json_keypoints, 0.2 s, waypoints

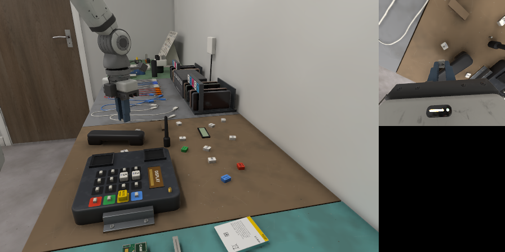R 485 212 65, 1 1 -100, 45 -89 0, 15. Base. Camera 370 -506 339, 39 83 -40, 90 -43 0
{"arm": {"points": [484.1, 211.5, 185.4, 477.3, 227.8, 65.4, 492.9, 196.5, 65.3]}, "base": [0.0, 0.0, 0.000]}

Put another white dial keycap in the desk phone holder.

{"arm": {"points": [472.9, 159.3, 207.1, 464.8, 171.5, 87.1, 482.8, 146.6, 87.2]}, "base": [0.1, 0.0, 0.000]}
